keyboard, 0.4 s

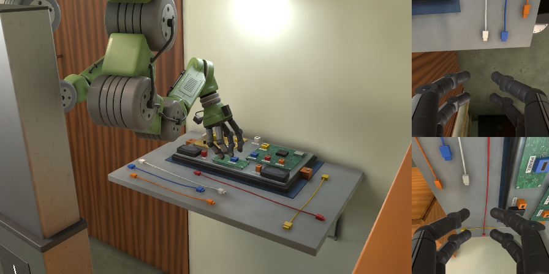R 71 487 1072, 36 89 -27, 61 0 80, 29, tips 18 -22 147, 18 22 147, -18 22 147, -18 -22 147. L -268 463 1308, -14 98 11, -61 0 -79, 29, tips 18 23 147, 18 -23 146, -18 -23 146, -18 23 146. Base. Camera 618, 0 38 93, 100 0 0

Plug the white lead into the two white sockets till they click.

R> a29 f44 s13 k6 l7 L> x1
